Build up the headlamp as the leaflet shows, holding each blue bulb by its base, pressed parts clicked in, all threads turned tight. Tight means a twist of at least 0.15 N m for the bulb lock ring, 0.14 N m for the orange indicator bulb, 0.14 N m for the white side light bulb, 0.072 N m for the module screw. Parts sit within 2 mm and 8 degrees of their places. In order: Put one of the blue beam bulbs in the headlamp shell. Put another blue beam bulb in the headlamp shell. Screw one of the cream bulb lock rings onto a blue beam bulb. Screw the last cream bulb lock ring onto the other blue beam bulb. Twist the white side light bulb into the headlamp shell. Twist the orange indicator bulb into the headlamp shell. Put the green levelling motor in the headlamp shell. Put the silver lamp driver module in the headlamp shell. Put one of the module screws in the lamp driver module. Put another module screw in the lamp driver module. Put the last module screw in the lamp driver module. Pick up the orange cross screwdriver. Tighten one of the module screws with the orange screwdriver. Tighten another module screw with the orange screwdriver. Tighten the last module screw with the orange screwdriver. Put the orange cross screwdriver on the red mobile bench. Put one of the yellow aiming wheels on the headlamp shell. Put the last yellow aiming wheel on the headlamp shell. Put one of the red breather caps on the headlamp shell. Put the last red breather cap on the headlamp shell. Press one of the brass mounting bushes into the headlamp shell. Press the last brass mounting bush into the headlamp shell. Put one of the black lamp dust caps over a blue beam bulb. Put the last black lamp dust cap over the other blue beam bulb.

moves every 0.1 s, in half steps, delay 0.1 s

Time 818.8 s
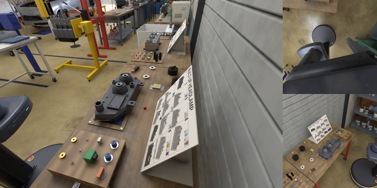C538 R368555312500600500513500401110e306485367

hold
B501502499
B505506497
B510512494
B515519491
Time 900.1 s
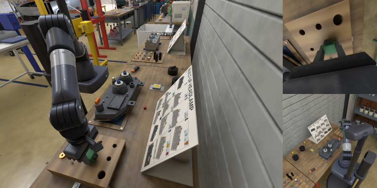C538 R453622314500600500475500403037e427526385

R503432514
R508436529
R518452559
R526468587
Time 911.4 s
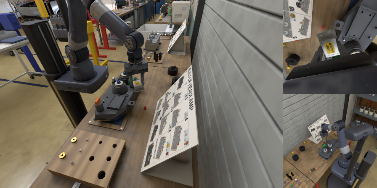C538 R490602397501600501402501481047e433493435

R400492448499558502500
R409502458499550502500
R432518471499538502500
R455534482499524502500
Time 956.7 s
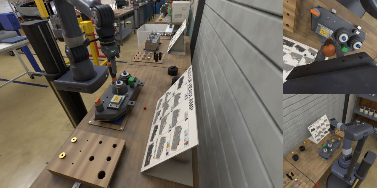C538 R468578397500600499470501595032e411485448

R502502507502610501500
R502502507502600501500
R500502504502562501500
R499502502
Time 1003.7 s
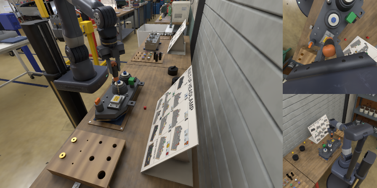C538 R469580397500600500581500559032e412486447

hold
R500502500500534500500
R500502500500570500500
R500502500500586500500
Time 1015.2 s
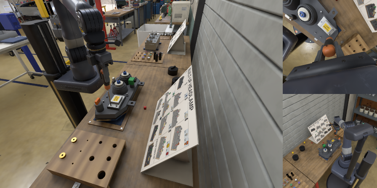C538 R461579379500600500556500417032e414487440

R501502498500614500500
R499502497500616500500
R499502497501616498500
R498502499500618500500
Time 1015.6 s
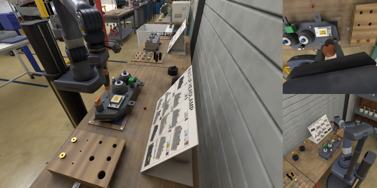C538 R461579378500600500473500404032e414487440

R498502499500616500500
R498502499500616500500
R496502499500616500500
R496502499500616500500
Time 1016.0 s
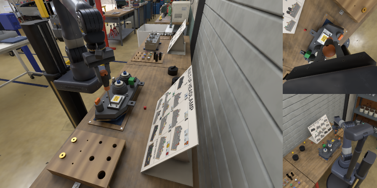C538 R461579378500600499409500459032e414487440

R496502499500616500500
R497502501500618500500
R497502501500616500500
R497502501500616500500
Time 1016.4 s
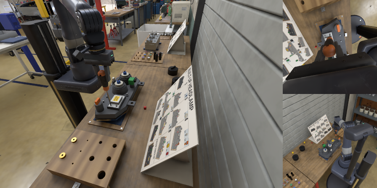C538 R461579378500600499410500543032e414487440

R497502501500616500500
R497502501500614500500
R499502502500614500500
R499502502500616500500
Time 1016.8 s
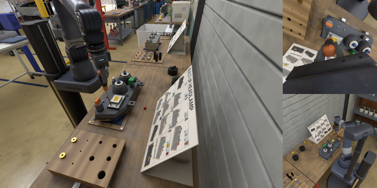C538 R460579378500600500474500597032e414487440

R499502504500616500500
R499502502500616500500
R499502502500610500500
R499502502500568500500
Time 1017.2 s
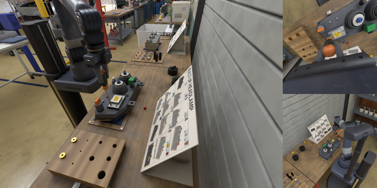C538 R460579379500600500556500583032e414487440

R499502502500524500500
hold
hold
R500496500
R500492500500492500500
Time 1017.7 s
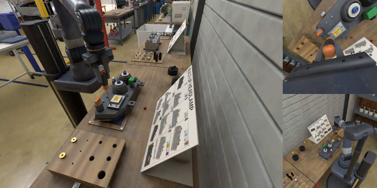C538 R460579379500600500565500576032e414487440

R498492499500452500500
R498496499500408500500
R498498499500388500500
R499498497500386500500
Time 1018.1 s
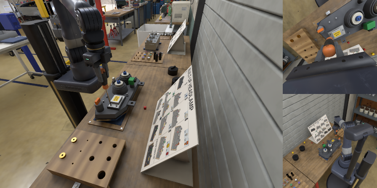C538 R460578379499600500523500597032e414487440

R499498497500384500500
R501500498500386500500
R501500498500386500500
R501498498500386500500
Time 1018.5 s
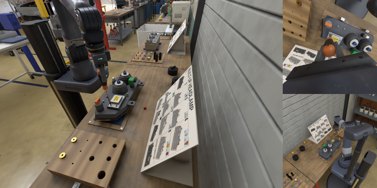C538 R460578378499600500441500581032e414487440

R500498500500384500500
R502500501500386500500
R502500501500386500500
R502498501500384500500
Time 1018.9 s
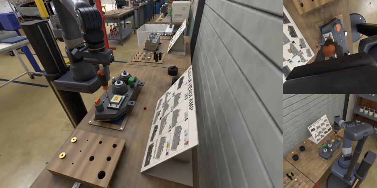C538 R461578378500600499400500507032e414487440

R502498501500384500500
R502500501500388500500
R499500502500386500500
R499498502500386500500
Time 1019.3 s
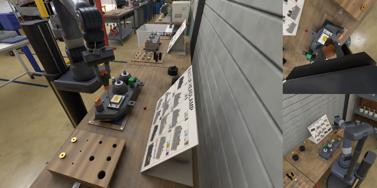C538 R461578378500600500431500428032e414487440

R499498502500384500500
R501500503500384500500
R499500502500386500500
R499498502500384500500
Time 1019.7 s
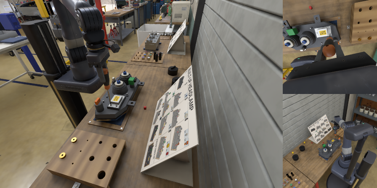C538 R461578379500600500511500401032e414487440

R499498502498384499500
R499500502498392499500
R497506501500436500500
R497510501500486500500
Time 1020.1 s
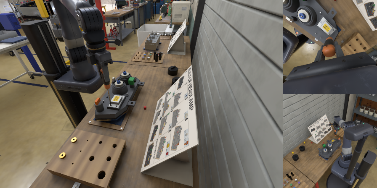C538 R461578379500600500579500439032e414487440

R500506500500544500500
R500502500500592500500
R501502498500612500500
R501502498500616500500
